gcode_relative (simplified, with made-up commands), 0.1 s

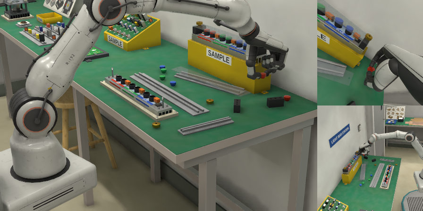R 789 -267 80, 5 -1 -100, 97 -24 5, 7, tips 25 45 154, 25 84 156, 9 62 94, -14 57 84, -30 57 76. Base. Camera -604 -1176 688, 64 66 -39, 71 -71 -3

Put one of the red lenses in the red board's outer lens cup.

G91 G1 X-17.9 Y15.6 Z0.2 A0.0 B0.0 C0.0 S0.0
M100 (little) -0.5 0.7 -1.4
